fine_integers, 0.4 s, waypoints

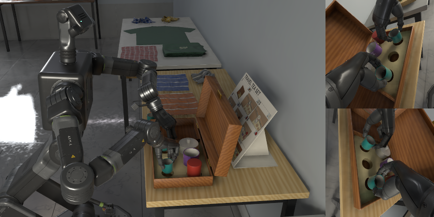R 398 -233 79, 11 -9 -99, 64 77 0, 39, tips 15 21 124, 24 74 125, 7 75 125, -10 43 56, -22 41 51. L 399 -71 78, 0 0 -100, -70 71 0, 39, tips 15 -20 124, 23 -74 125, 6 -73 125, -10 -43 56, -22 -42 51. Base. Camera 313 -1326 870, 6 89 -45, 100 -7 -1
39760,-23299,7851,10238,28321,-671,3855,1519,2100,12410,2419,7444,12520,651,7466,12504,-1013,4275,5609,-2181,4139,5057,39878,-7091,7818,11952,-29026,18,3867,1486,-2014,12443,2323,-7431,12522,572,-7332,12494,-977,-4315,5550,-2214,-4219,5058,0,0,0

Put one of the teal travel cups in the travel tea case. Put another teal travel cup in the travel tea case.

39822,-23265,7318,10240,28323,-673,2363,1682,3949,11984,2272,6333,12328,627,6481,12196,-1048,4221,5583,-2125,4092,5096,39978,-7075,7317,11953,-29028,21,2366,1592,-3920,12044,2187,-6251,12267,584,-6644,12303,-991,-4251,5567,-2182,-4220,5052,-5,0,0
